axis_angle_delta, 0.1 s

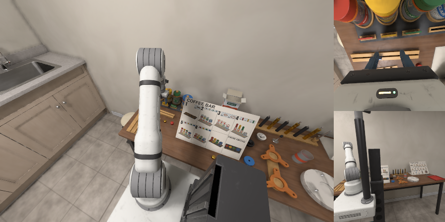R 286 -565 100, 0 -12 -99, -100 1 0, 60. Base. Head -66 47. Camera -43 77 757, 28 -62 -73, -91 -41 0

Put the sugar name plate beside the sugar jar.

position: 4.0 2.5 -0.5; rotation: 0.94 -0.18 -0.30 2.7
base: 0.0 0.0 0.0
head: 0.1 0.0
